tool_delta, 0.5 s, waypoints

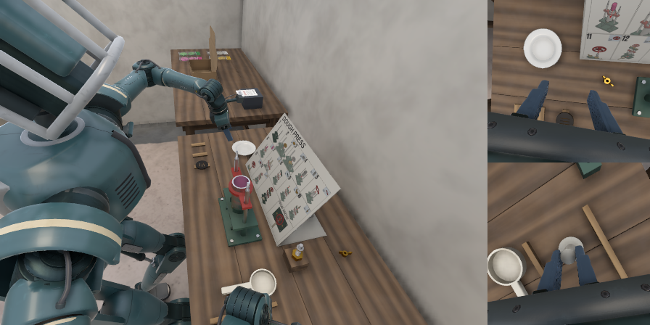R 95 677 138, 31 95 0, -6 2 -100, 21. L -30 561 806, 29 94 17, 11 15 -98, 60. Base. Camera 749, 4 67 74, 100 -5 0

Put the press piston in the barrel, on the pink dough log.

R505500482500500500479 L500500500 B500500500
